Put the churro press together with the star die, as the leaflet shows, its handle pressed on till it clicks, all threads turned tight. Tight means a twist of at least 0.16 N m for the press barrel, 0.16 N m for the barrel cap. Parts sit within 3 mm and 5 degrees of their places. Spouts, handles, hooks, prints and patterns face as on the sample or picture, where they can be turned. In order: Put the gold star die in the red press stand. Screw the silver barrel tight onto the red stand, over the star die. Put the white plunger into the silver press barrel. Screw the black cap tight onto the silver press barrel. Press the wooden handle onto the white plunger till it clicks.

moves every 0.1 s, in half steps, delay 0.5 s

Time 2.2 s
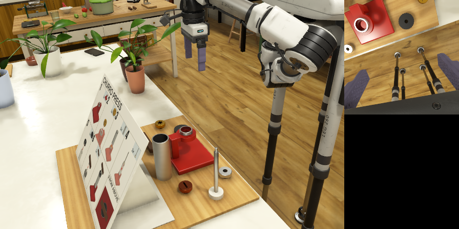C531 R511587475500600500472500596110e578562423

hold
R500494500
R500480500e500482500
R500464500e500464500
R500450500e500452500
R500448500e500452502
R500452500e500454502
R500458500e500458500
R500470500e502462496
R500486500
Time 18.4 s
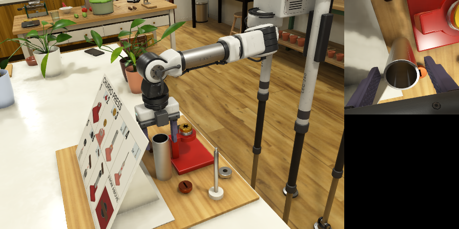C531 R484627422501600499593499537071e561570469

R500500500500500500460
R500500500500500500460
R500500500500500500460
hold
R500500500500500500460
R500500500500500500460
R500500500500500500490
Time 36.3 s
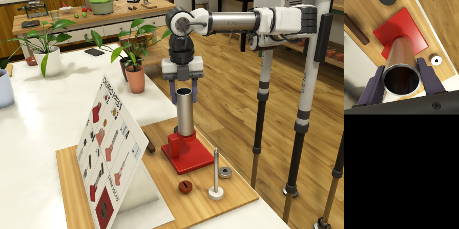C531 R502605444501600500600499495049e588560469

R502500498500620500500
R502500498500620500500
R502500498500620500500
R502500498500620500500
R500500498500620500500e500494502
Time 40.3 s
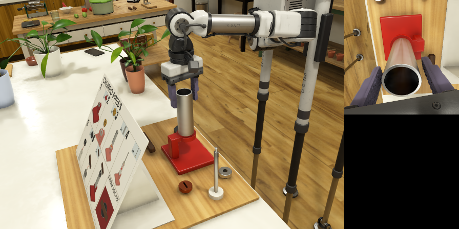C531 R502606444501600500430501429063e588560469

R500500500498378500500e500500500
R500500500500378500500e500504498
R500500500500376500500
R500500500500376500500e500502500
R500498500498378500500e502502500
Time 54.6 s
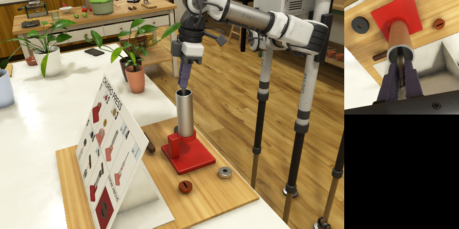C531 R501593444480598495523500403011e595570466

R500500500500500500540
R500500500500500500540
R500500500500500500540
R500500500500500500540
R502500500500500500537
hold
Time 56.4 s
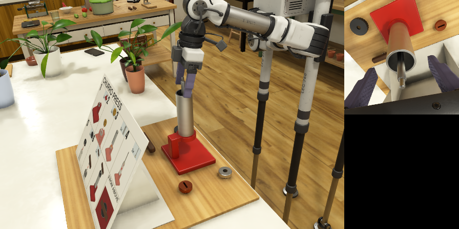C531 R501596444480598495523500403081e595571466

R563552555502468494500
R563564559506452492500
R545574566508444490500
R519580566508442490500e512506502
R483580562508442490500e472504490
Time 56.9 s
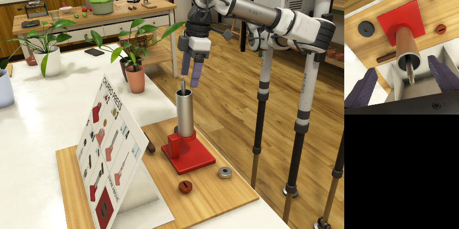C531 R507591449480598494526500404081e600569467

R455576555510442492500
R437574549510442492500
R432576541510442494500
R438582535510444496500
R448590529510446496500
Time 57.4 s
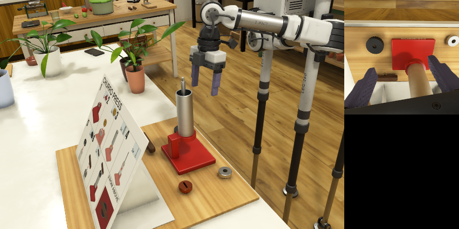C531 R518609465491599492564500424081e612571470

R464588520508462498500
R478582512504478500500
R490562506
R496542502
R498522500
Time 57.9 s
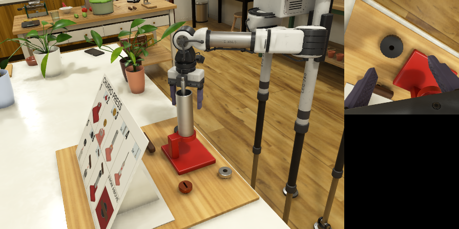C531 R503629476500600497593499464081e595572466

R500512500
R500504500
R500502500
hold
hold
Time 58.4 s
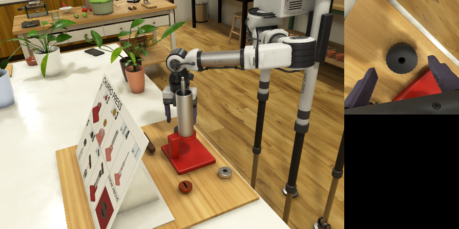C531 R498645478501600500597499478081e588580464

hold
R500510498
R500522498500498500500
R500536498
R500542500
R500534500
R500520500
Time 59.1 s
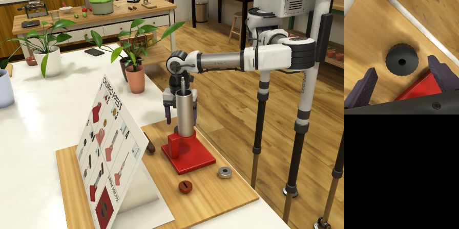C531 R498647478500600500597500477081e588581464

hold
hold
hold
R500500500500500500471
hold
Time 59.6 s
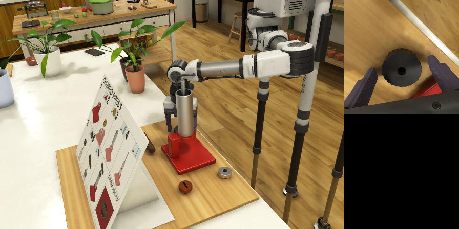C531 R498655478501600499598499478081e587585463

hold
hold
hold
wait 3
R500494500500500500493
R500482500e502500500
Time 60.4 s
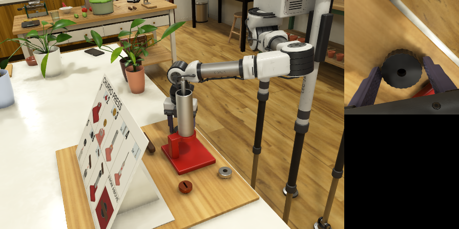C531 R498655478500600499598499478058e587585463

R500460500
R500436500500500500504
R500414498
R502400500
R502392498
R502390496
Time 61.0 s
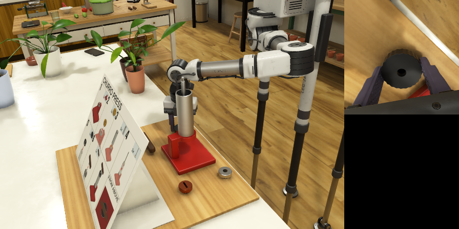C531 R498652478500600500598500478058e588584463

R502392490500492498500
R502394482500478498500
R502396472500452500500
R504398462500424500500
R505402452500406500500e498454520
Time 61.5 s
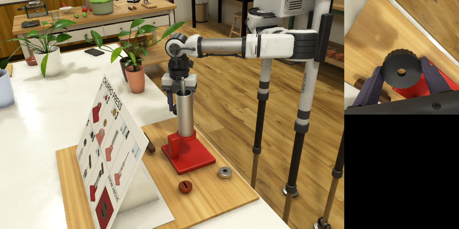C531 R498629477500600499598500478058e589574465

R503408444500402500500e490476510
R503416436500402500500e484496502
R505420428500400500500e478490504
R507426426498402500500e476488506
R507432428498410500500e474480510
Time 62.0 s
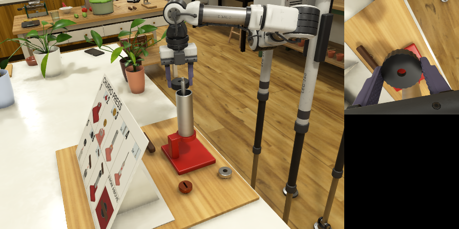C531 R499602471500600500598500518058e589559470

R505454436498422500500e478480510
R505488448500438500500
R504516466500452500500
R502530482500462500500
R500526494500472500500
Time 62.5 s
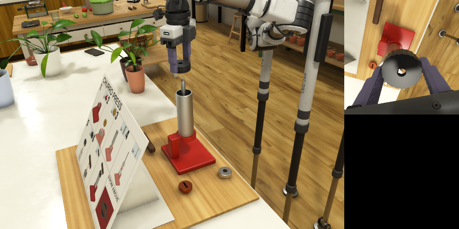C531 R501581454500600500550500587058e585555472

R500518498500484500500
R500508500
R500504500500498500500
hold
hold
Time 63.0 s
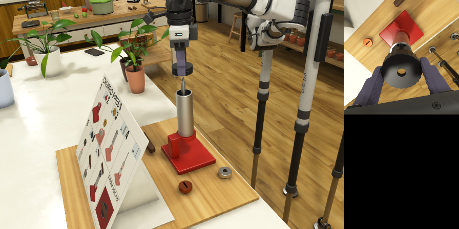C531 R502581444500600500505500600058e582553473

hold
R500510500
R500520500
R500528498
R500532500
R500534500
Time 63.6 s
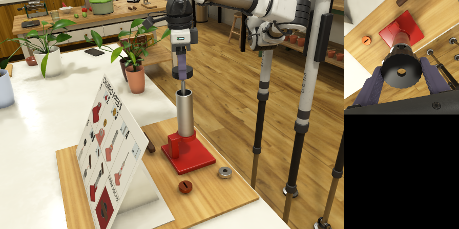C531 R502583444500600500500500600058e583554472

R500532500
R502532500
R502532498
R500526498
R500518500
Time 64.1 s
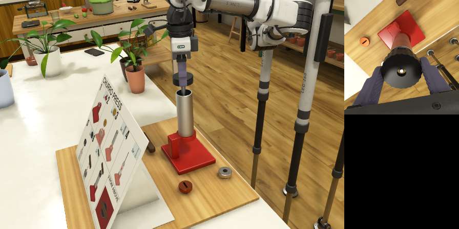C531 R502589444500600500500500600058e584556471

hold
hold
R500502500
hold
hold
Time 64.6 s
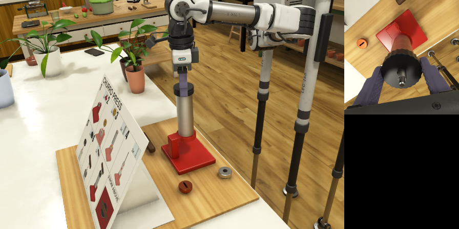C531 R502596444500600500500500600058e586559470

R500502500500520500500
R500502500500542500500
R500502500500572500500
R500502500500594500500
R500502500500614500500
R500502500500622500500e496528490
R500502500500626500500
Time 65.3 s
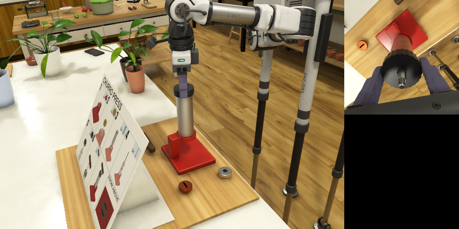C531 R502597444500600499513500599058e586560469

R500502500500626500500e502502500
R502502500500628500500
R502502500500628500500
R500502500500626500500e502496502
R500502500500626500500
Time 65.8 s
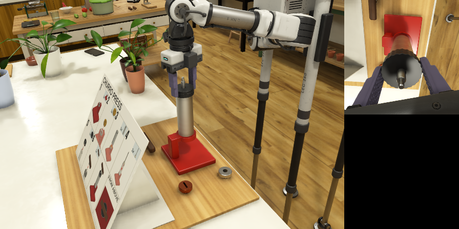C531 R502597444500600500583500556058e586564468

R502502500500626500500
R502502500500626500500e502500500
R502502500500626500500e502492502
R500502500500626500500
R500502500500626500500
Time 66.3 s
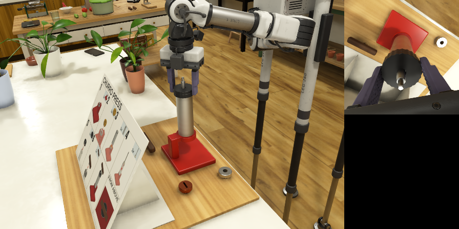C531 R502597444501600500582500442058e585565467

R500502500500626500500e500496502
R500502498500628500500
R500502498500628500500
R500502498500626500500e500498500
R500502500500626500500e504488504
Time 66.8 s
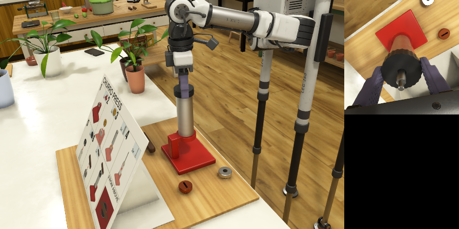C531 R502597444501600500496500400058e585565467

R500502498498626500500
R500502498498626500500e502506498
R500502500500626500500e504494502
R500502500500626500500
R500502500500618500500
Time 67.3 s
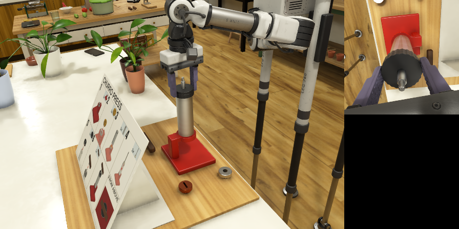C531 R502598444501600500409501458058e585566467

R500502498500604500500
R500502498500580500500
R500502500500556500500
R500500500500528500500
R500500500500510500500
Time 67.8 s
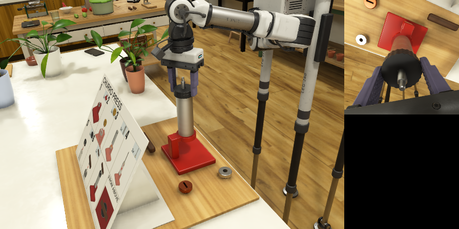C531 R502598444501600499422501562058e585565467

hold
hold
R500500498500500500515
R500502498500498500500
R500502500500492500500
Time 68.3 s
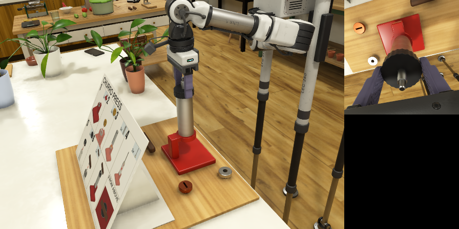C531 R502598444501600500463501593058e585568466

R500502500500486500500
R500502500500470500500
R500500500500452500500
R500498500500430500500
R500500500500410500500
R500500500500394502500
R500500500500384502500
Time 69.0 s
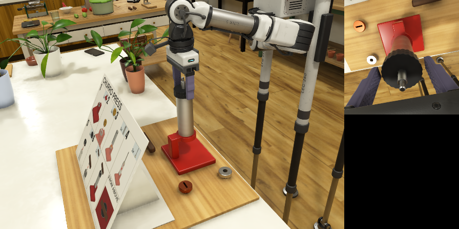C531 R502598444501600500454501589073e585568467

R500500500500380500500
R498500500502380500500
R498500502502382500500e502474510
R500500500500380500500
R500500500500380500500
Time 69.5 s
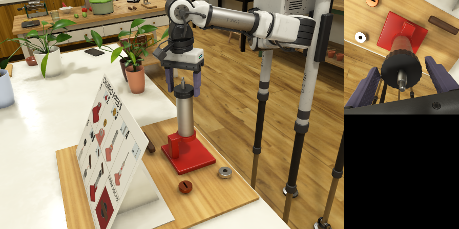C531 R502598444500600499408501539073e586565467

R500500500500380500500
R500500500500380500500e502496502
R500500500500380500500
R500502500500380502500e502506498
R500500500500380500500e504504500
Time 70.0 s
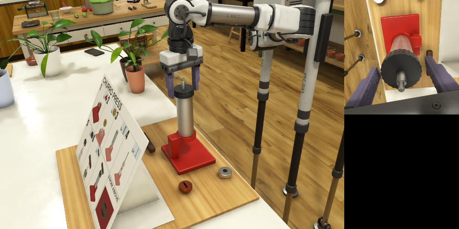C531 R502598444501600499421500439073e586559470

R500500500500380500500
R500500500500380500500e498502498
R500500500500380500500
R500500500500382500500e500498500
R500498500500390500500e500504498
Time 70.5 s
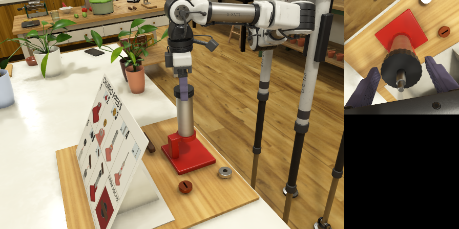C531 R502598444500600500513500401073e587557471

R500500502500402500500
R500502500500424500500
R500500500500448500500
R500500500500472500500
hold
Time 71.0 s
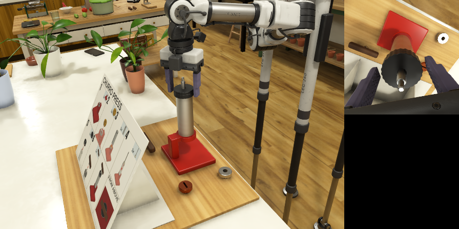C531 R502598444501600500595499469073e587557471

hold
hold
R500500500500502500480
hold
R500500500500508500500
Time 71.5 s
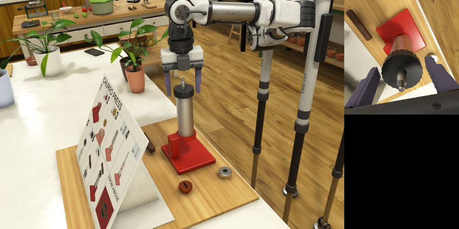C531 R502598444500600500599500511073e587556471

R500500500500514500500
R500500500500530500500
R498500500500546500500
R500500500500570500500
R500500500500590500492
R500500500500608500500
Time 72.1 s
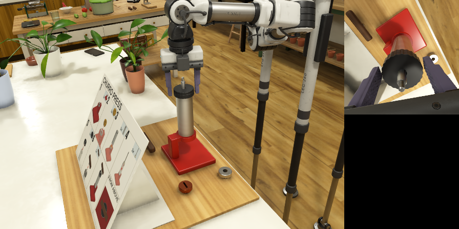C531 R502598444501600500600499505058e587556471

R498500500500616500500
R498500500500620500500
R498498500500620500500
R498498500500620500500
R500498500500620500500
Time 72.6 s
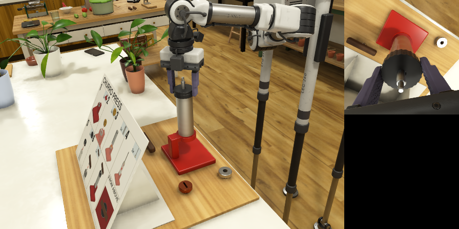C531 R502598444501600500588499453058e587559470

R498498500500620500500e498508498
R498498500500620500500e502496502
R498498500500620500500
R500498500500620500500
R498498500500620500500e502496502
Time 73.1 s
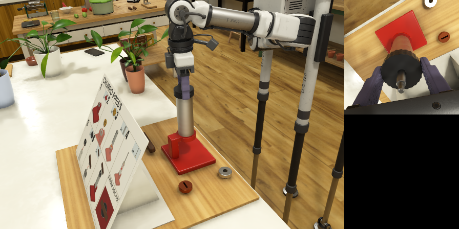C531 R502598444501600500493500400058e585566467

R498498500500620500500
R500498500500620500500
R500498500500620500500e502496502
R500498500500620500500e504484506
R500498500500618500500
